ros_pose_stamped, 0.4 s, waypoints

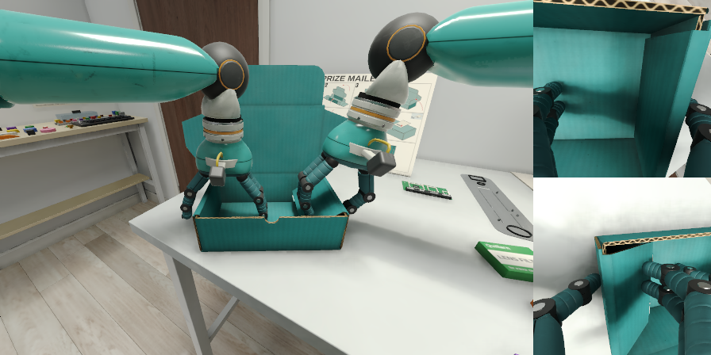R 465 -119 53, 1 25 -97, 2 97 25, 43, tips 0 -31 145, 12 29 146, -12 29 146. L 499 57 23, 1 7 -100, 4 100 7, 126, tips 0 73 145, 12 -72 147, -12 -72 147. Base. Head -3 27. Camera 198 -4 251, 89 -5 -45, -5 -100 0
right_pose: {position: {x: 0.4645, y: -0.1186, z: 0.0526}, orientation: {x: 0.013, y: 0.992, z: 0.128, w: 0.005}}
right_gripper: {position: 0.0427}
right_thumb: {thumb_x: 0.0000, thumb_y: -0.0308, thumb_z: 0.1446}
right_index: {index_x: 0.0115, index_y: 0.0292, index_z: 0.1464}
right_middle: {middle_x: -0.0115, middle_y: 0.0287, middle_z: 0.1463}
left_pose: {position: {x: 0.4994, y: 0.0570, z: 0.0225}, orientation: {x: 0.018, y: 0.999, z: 0.036, w: 0.003}}
left_gripper: {position: 0.1261}
left_thumb: {thumb_x: 0.0000, thumb_y: 0.0729, thumb_z: 0.1451}
left_index: {index_x: 0.0115, index_y: -0.0718, index_z: 0.1466}
left_middle: {middle_x: -0.0115, middle_y: -0.0720, middle_z: 0.1467}
base: {forward: 0.0000, left: 0.0000, turn_left: 0.000}
head: {pan: -0.052, tilt: 0.471}

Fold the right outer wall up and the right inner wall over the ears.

right_pose: {position: {x: 0.4646, y: -0.1232, z: 0.0312}, orientation: {x: 0.012, y: 0.995, z: 0.097, w: 0.002}}
right_gripper: {position: 0.0325}
right_thumb: {thumb_x: 0.0000, thumb_y: -0.0245, thumb_z: 0.1446}
right_index: {index_x: 0.0115, index_y: 0.0241, index_z: 0.1455}
right_middle: {middle_x: -0.0115, middle_y: 0.0236, middle_z: 0.1455}
left_pose: {position: {x: 0.4976, y: 0.0592, z: 0.0075}, orientation: {x: 0.015, y: 0.997, z: 0.071, w: 0.000}}
left_gripper: {position: 0.1242}
left_thumb: {thumb_x: 0.0000, thumb_y: 0.0734, thumb_z: 0.1456}
left_index: {index_x: 0.0115, index_y: -0.0661, index_z: 0.1488}
left_middle: {middle_x: -0.0115, middle_y: -0.0694, middle_z: 0.1475}
base: {forward: 0.0000, left: -0.0001, turn_left: 0.000}
